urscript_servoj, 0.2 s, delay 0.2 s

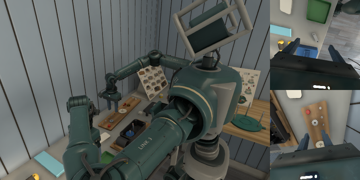R joints 99 5 -118 68 -69 69 -37, 528 -16 950, -1 0 -100, 100 6 -1, 43. L joints 123 88 -121 126 -87 91 -51, 328 366 1028, 0 0 -100, -100 -1 0, 99. Torso joints 446. Base. Camera -48 632 1494, 48 -76 -43, -84 -54 1
servoj([1.7290, 0.0947, -2.0657, 1.1811, -1.2074, 1.2049, -0.6526]) # right
rq_move(156) # right
servoj([2.1513, 1.5279, -2.1097, 2.2067, -1.5220, 1.5901, -0.8927]) # left
rq_move(26) # left
set_torso([0.446])
set_base([0.000, 0.000, 0.0000])

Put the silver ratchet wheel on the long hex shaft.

servoj([1.6797, 0.0799, -2.0843, 1.1466, -1.2356, 1.1669, -0.6506]) # right
